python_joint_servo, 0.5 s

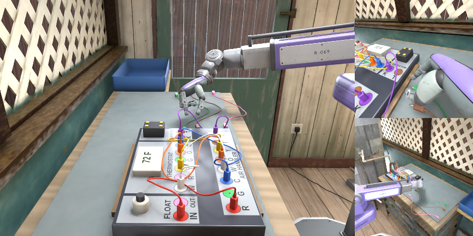R joints 18 80 76 54 -64 -27, 668 -11 90, -7 65 -75, 99 11 0, 9, tips 15 28 122, 15 67 123, 6 36 87, -8 32 78, -18 32 70. Torso joints 686. Base. Camera 738 908 467, -2 -92 -40, -100 2 0
arm.servo_j([0.307, 1.399, 0.076, 0.935, -1.119, -0.478])
arm.gripper.move(0.009)
arm.move_thumb(0.015, 0.028, 0.122)
arm.move_index(0.015, 0.067, 0.123)
arm.move_middle(0.006, 0.036, 0.087)
arm.move_ring(-0.008, 0.032, 0.078)
arm.move_little(-0.018, 0.032, 0.070)
torso.move(0.686)
base.move(0.000, 0.000, 0.000)

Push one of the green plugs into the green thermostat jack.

arm.servo_j([0.318, 1.332, 0.077, 0.980, -1.023, -0.472])
arm.move_middle(0.006, 0.037, 0.087)
arm.move_ring(-0.009, 0.031, 0.077)
arm.move_little(-0.017, 0.032, 0.070)
